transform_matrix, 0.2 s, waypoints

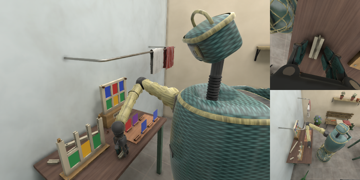R 467 -312 19, -6 -11 -99, 87 -49 0, 55. Base. Camera 356 521 801, 0 -94 -34, -100 1 -3
matrix: 0.485 0.872 -0.063 0.467 0.866 -0.489 -0.106 -0.312 -0.123 -0.004 -0.992 0.019; gripper: 0.055
base: 0.000 0.000 0.000

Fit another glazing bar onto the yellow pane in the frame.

matrix: 0.485 0.872 -0.062 0.467 0.866 -0.489 -0.105 -0.311 -0.122 -0.003 -0.992 0.019; gripper: 0.015
